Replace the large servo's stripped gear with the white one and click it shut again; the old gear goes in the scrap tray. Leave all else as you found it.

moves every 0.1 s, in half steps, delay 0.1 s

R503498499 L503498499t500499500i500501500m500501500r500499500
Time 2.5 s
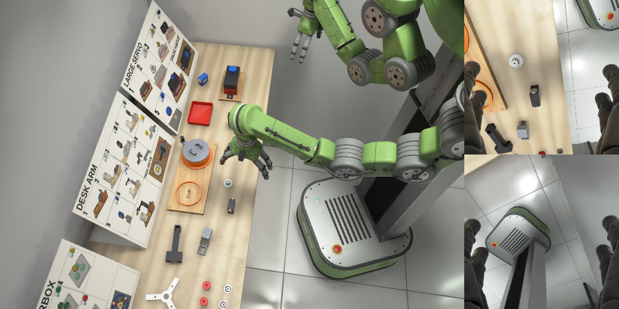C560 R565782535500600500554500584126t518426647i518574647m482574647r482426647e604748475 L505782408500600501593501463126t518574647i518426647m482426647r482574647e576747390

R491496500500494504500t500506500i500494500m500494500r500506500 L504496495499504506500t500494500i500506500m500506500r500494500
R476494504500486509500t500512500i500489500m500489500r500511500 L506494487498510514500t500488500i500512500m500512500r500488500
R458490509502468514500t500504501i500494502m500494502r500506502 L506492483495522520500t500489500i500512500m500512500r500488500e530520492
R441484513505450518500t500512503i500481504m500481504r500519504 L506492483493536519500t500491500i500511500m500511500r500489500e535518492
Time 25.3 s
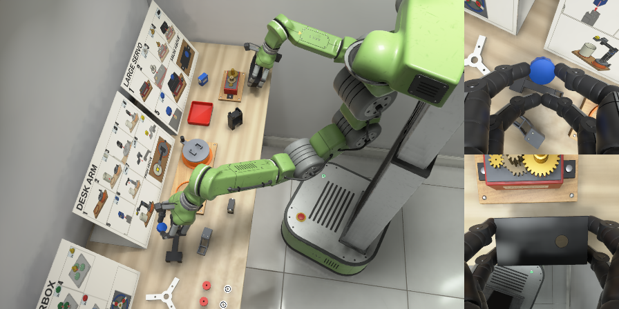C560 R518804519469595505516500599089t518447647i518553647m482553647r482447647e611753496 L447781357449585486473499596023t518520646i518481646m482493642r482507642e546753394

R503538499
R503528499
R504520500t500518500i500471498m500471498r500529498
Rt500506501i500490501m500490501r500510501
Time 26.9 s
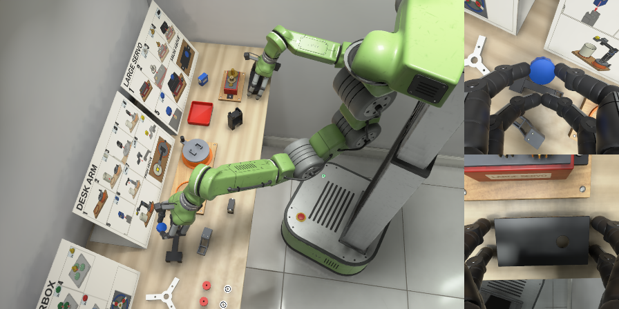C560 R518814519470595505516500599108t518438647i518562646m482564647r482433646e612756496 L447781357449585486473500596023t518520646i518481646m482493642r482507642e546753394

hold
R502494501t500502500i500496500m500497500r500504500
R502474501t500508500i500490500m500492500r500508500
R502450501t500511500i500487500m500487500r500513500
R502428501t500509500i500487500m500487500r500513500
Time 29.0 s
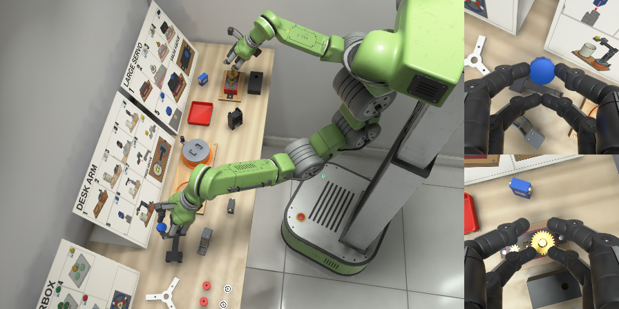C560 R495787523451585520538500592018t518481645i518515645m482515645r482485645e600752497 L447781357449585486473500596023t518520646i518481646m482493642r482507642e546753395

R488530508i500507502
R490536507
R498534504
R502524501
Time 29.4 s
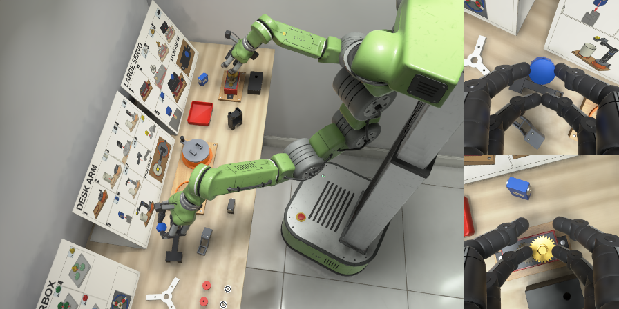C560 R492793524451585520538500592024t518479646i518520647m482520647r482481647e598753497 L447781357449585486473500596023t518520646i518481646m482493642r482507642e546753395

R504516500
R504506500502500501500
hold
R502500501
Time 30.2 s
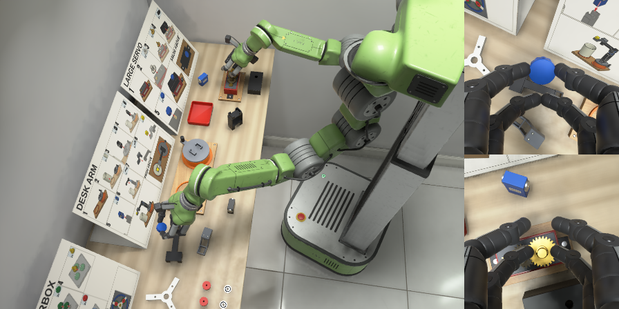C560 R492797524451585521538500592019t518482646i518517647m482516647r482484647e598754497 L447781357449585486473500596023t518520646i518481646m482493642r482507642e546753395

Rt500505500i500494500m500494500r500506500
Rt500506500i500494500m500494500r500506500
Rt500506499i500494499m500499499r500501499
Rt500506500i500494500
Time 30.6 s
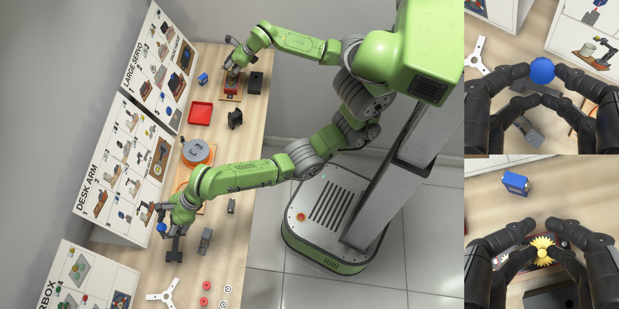C560 R492797524451585521538500592007t518488647i518511647m482512648r482488648e598754497 L447781357449585486473500596023t518520646i518481646m482493642r482507642e546753395

Rt500506500i500495500
R502498501t500501499i500498499m500495498r500505498
R502496501t500507496i500488494m500484494r500516494
R502492501t500503498i500494497m500490497r500510497
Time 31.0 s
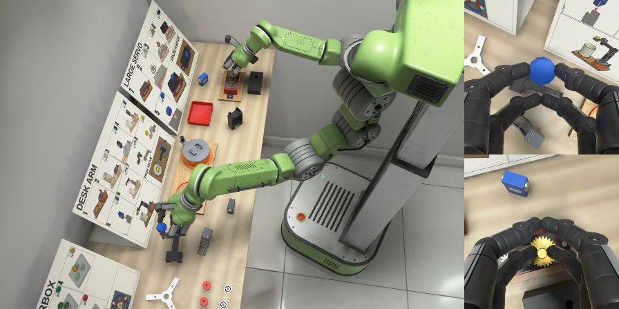C560 R492797524451585521538500592000t518493647i518507647m482513647r482487647e598754497 L447781357449585486473500596023t518520646i518481646m482493642r482507642e546753395

R502488501t500504498i500493497m500489496r500511496
R504482500t500501499i500497498m500493497r500507497
R504478500
R502476501t500502499
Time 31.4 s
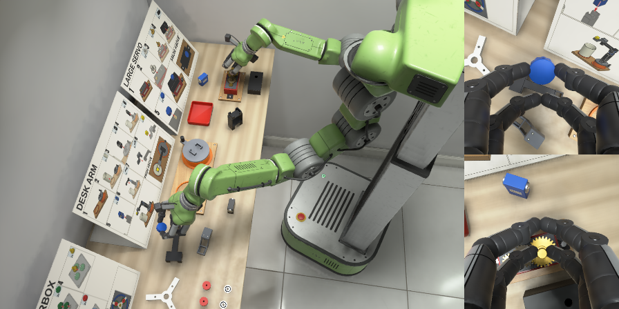C560 R492795524451585521538500592000t518493646i518505646m482512647r482488647e598754497 L447781357449585486473500596023t518520646i518481646m482493642r482507642e546753395

R502476501i500497499
R502476501m500493498r500507498
R502480501
R502488501
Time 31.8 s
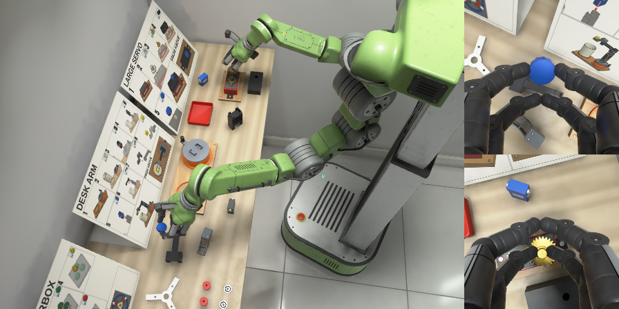C560 R492790524451585521538500592000t518493646i518506646m482512647r482488647e598752497 L447781357449585486473500596023t518520646i518481646m482493642r482507642e546753395

hold
Rm500493497r500507497
hold
R504494506500502500500
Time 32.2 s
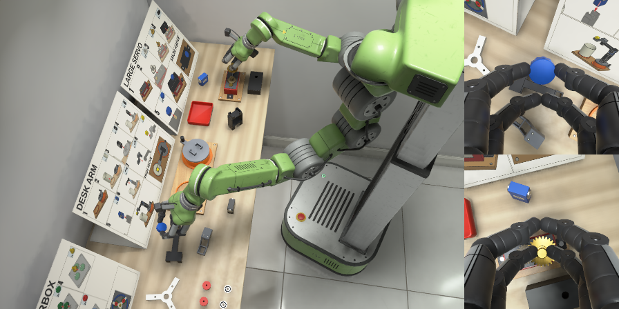C560 R492789524451584521538500592000t518493646i518506646m482512647r482488647e597752497 L447781357449585486473500596023t518520646i518481646m482493642r482507642e546753395

R506486520500506500500
R509484542498508499500
R514490566498512499500
R515498582500518500500
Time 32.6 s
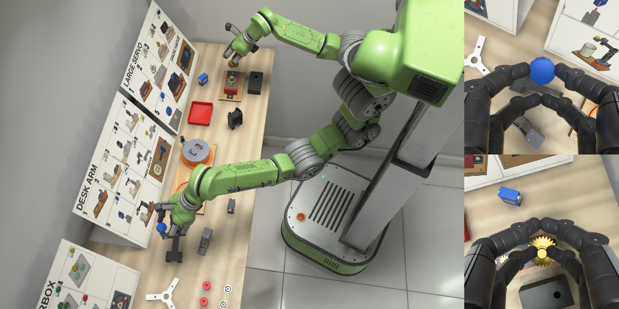C560 R494787533452585523544500590000t518493646i518506646m482512647r482488647e596751500 L447781357449585486473499596023t518520646i518481646m482493642r482507642e546753395

R516504591501520498500
R516518584501518498500
R514542561500512500500
R510558535500508500500
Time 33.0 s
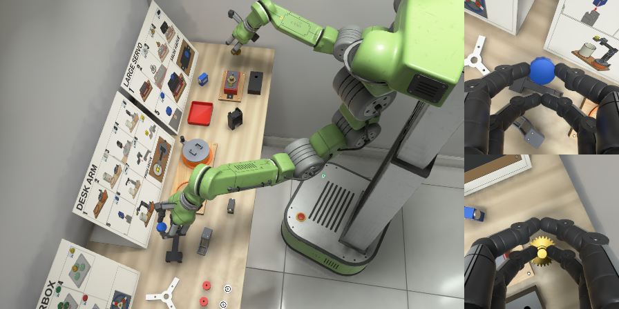C560 R496790549456585528554500584000t518493646i518506646m482512647r482488647e595750504 L447781357449585486473500596023t518520646i518481646m482493642r482507642e546753395

R506562516
R503556503
R503546499
R503534499
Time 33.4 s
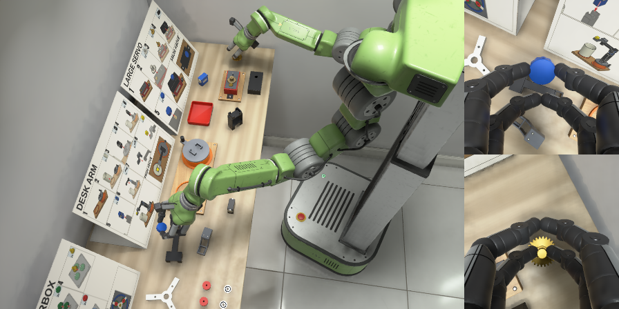C560 R497803552457586529556500583000t518493646i518506646m482512647r482488647e595754505 L447781357449585486473500596023t518520646i518481646m482493642r482507642e546753394

R504526500
R504516500t500501500i500498499m500494498r500506498
Rt500496500i500504500m500499499r500501499
Rt500490500i500512500m500506499r500494499
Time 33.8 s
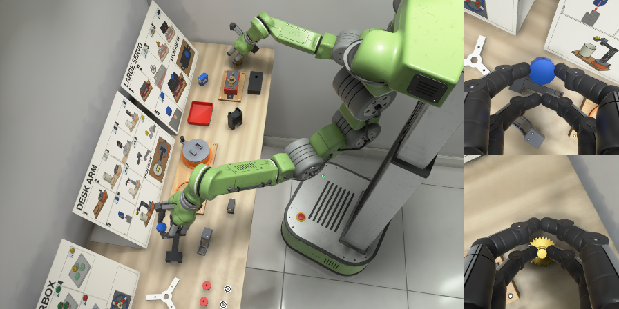C560 R497808552457585529556500583000t518492646i518506646m482512647r482488647e595755505 L447781357449585486473500596023t518520646i518481646m482493642r482507642e546753394

Rt500488500i500514500m500508499r500492499
Ri500511501m500508500r500492500
R502500501m500505500
Rr500498500
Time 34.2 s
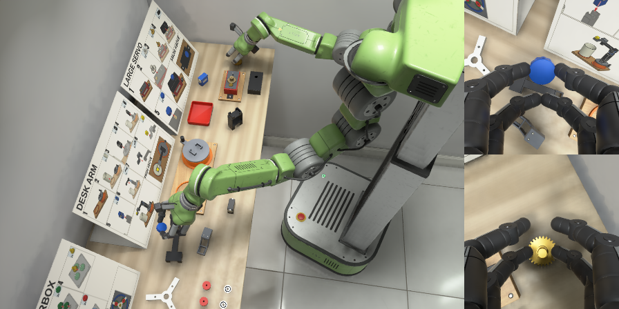C560 R497808552457585529556500583023t518480646i518519646m482520646r482480647e595755505 L447781357449585486473500596023t518520646i518481646m482493642r482507642e546753394

hold
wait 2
R503478499t500498500i500502500m500501500r500498500
R503456499 Li501516495
R502436496 Li501516495
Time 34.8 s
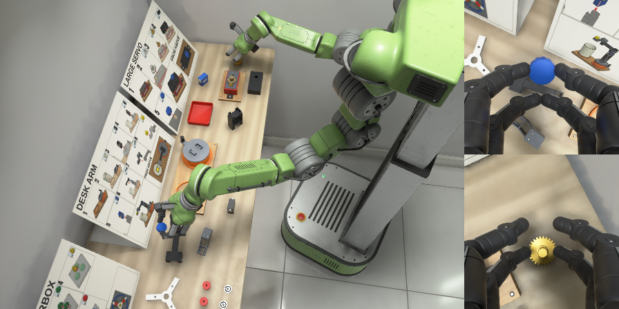C560 R497805551457585529556500583026t518479646i518521647m482521646r482479646e595755505 L447781357449585486473500596023t518520646i518481646m482493642r482507642e546753394

R501432487500502500500 Li501516494
R499440460500510500500e496478485 Le500502500
R497460430500516500500
R494478416500518500500 Li501516494
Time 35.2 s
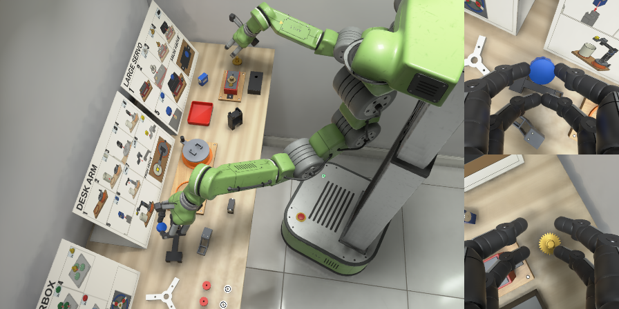C560 R496793546458585531560500580028t518478646i518522647m482522646r482478646e595752503 L447780357449585486473500596023t518520646i518481646m482493642r482507642e546753394

R493490413500520500500
R494494422500518500500
R495496429500516500500
R496498441500512500500
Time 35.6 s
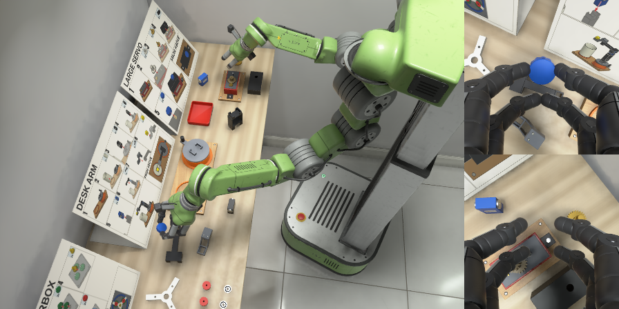C560 R495790526463585538571500570028t518478646i518522647m482522646r482478646e594750495 L447781357449585486473500596023t518520646i518481646m482493642r482507642e546753394

R499498449499510502500
R499498460499508502500
R499496469500508500500
R501496483
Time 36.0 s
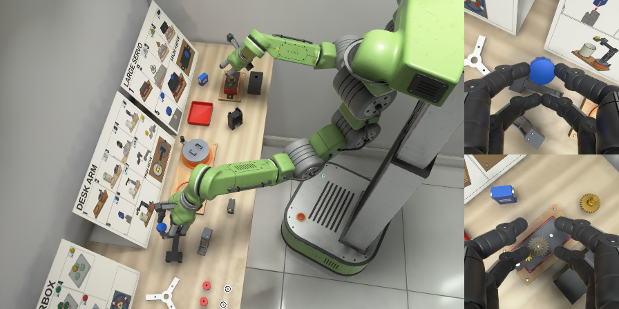C560 R494790518465585540575500566028t518478646i518522647m482522646r482478646e593750492 L447781357449585486473500596023t518520646i518481646m482493642r482507642e546753395

hold
Li501516494
Li501516494
R502502501 Li501516494
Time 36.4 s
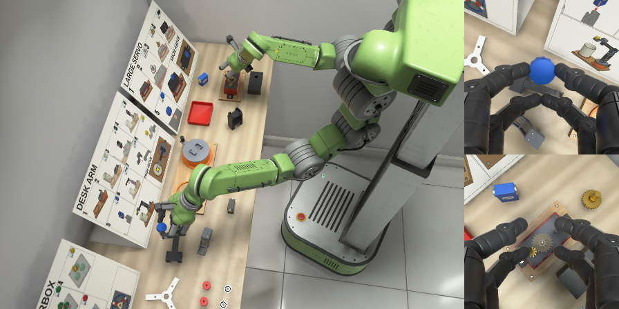C560 R494790516466585540576500565028t518478646i518522647m482522646r482478646e592750492 L447781357449585486473500596023t518520646i518481646m482493642r482507642e546753395

R498510505500506500500 Li501516494
R495520511500512500500 Li501516494
R494530513500514500500 Li501516494
R496536509499510502500 Li501516494
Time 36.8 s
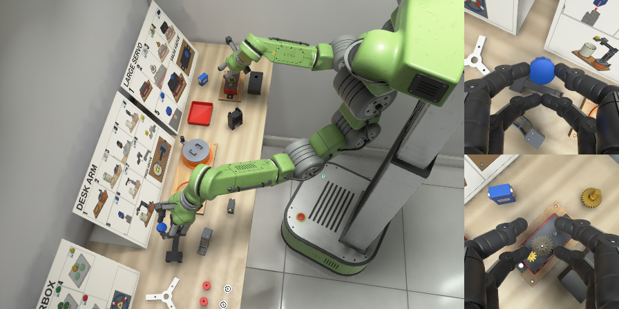C560 R493793518468585542580500560028t518478646i518522647m482522646r482478646e590750492 L447781357449585486473500596023t518520646i518481646m482493642r482507642e546753395

R499534506 Li501516494
R503524503 Li501516494
R504512500 Li501516494
Li501516494
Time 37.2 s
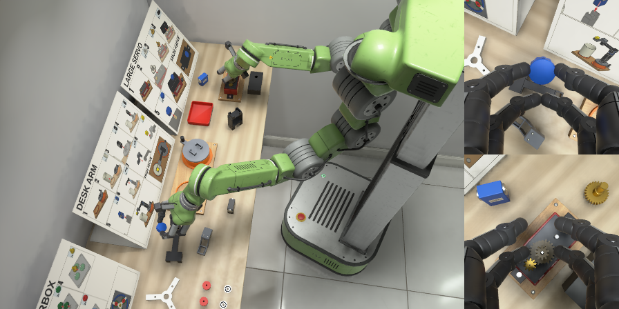C560 R492800519469585543582500558028t518478646i518522647m482522646r482478646e589751492 L447781357449585486473500596023t518520646i518481646m482493642r482507642e546753395

Li501516494
Rt500502500i500497500m500498500r500502500 Li501516494
Rt500504500i500495500m500496500r500505500 Li501516494
Ri500495500m500496500 Li501516494
Rt500504500i500495500m500496500r500505500 Li501516494
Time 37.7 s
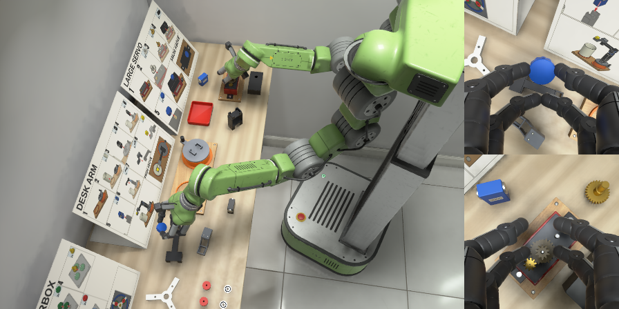C560 R492800519469585543581500558024t518480646i518520647m482520646r482479646e589752492 L447781357449585486473500596023t518520646i518481646m482493642r482507642e546753395

Rt500504500i500495500m500496500r500505500 Li501516494
Rt500504500i500495500m500496500r500505500 Li501516494
Rt500504500i500494500m500496500r500505500 Lt500489496i501516494
Rt500504500i500494500m500501500r500500499 Li501516494
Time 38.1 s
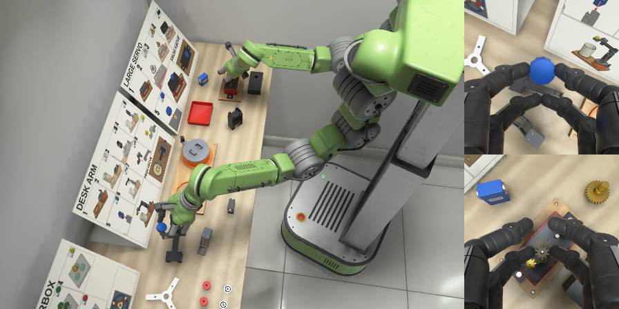C560 R492800519469585543581500558013t518485646i518514647m482516646r482485647e589752492 L447781357449585486473500596023t518520646i518481646m482493642r482507642e546753395

Rt500504501i500494500m500501500r500499500 Li501516494
Rt500504501i500494500 Li501516494
Rt500505500 Li501516494
Rt500506500 Li501516494
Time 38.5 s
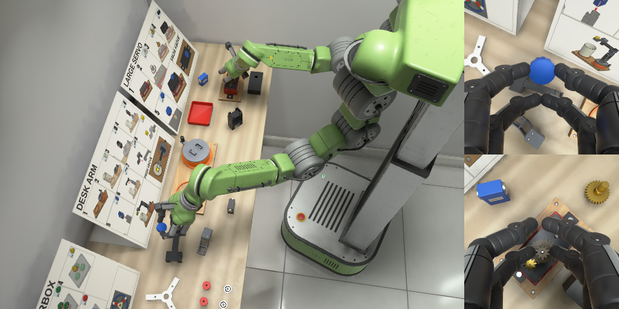C560 R492800519469585543581500558000t518490647i518506647m482517647r482484647e589752492 L447781357449585486473500596023t518520646i518481646m482493642r482507642e546753395

Rt500504498i500494497m500494498r500506498 Li501516494
Rt500511494i500483491m500483493r500518493 Li501516494
Rt500503499i500498499m500499500r500501500 Li501516494
R502496501t500505499i500495498m500496499r500504499 Li501516494
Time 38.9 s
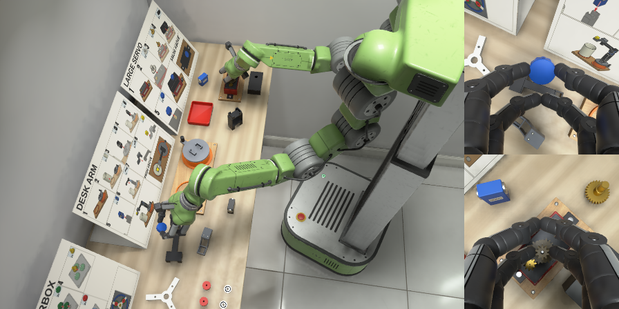C560 R492800519469585543581500558000t518493646i518505646m482515646r482487646e589752492 L447781357449585486473500596023t518520646i518481646m482493642r482507642e546753395

R504490502t500504499 Li501516494
R504484502t500504498 Li501516494
R502482501 Li501516494
R502478501 Li501516494
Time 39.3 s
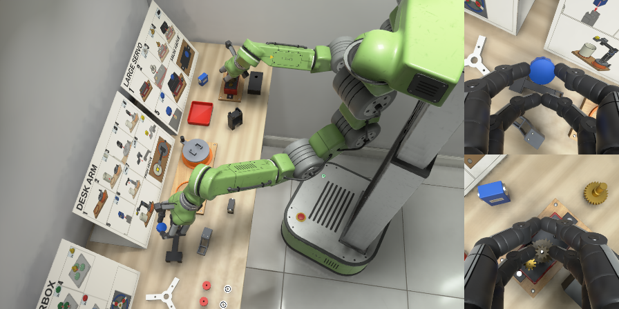C560 R492798519469585543581500558000t518493647i518506647m482515646r482486647e589751492 L447781357449585486473500596023t518520646i518481646m482493642r482507642e546753395

R503476499t500503498 Li501516494
R502476501 Li501516494
R502480501i500495497 Li501516494
R504488502 Li502516494
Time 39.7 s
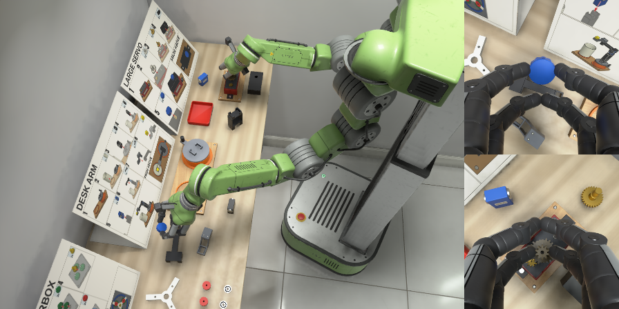C560 R492794519469585543581501558000t518493646i518505647m482515646r482486647e588750492 L447781357449585486473500596023t518520646i518481646m482493642r482507642e546753395

Li502516494
Li502516494
Ri500495498 Li502516494
R501498498 Li502516494
R495494491500494500500i500496498 Li502516494
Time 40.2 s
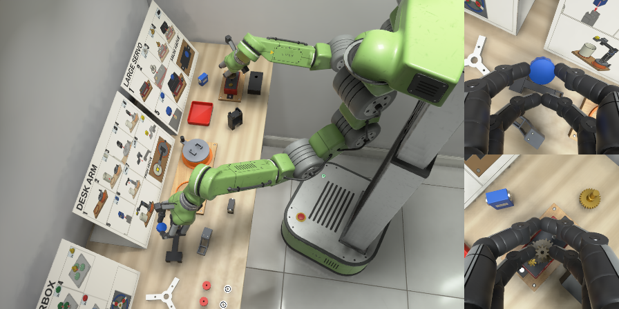C560 R492793519469585543581500558000t518493646i518506646m482515646r482486647e588749492 L447781357449585486473500596023t518520646i518481646m482493642r482507642e546753395

R489490482500488500500 Li502516494
R480492471500480500500t500502498 Li502516494
R474496462500474500500 Li502516494
R468500455500468500500t500502499 Li502516494
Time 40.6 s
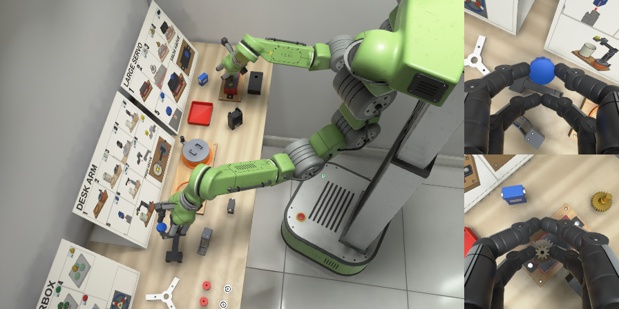C560 R488791514465585539575500567000t518493646i518506646m482515646r482486647e587749491 L447781357449585486473500596023t518520646i518481646m482493642r482507642e546753395

R464498453500466500500 Li502516494
R465498451498464499500 Li502516494
R465498451498464499500 Li502516494
R465500451498464499500 Li502516494
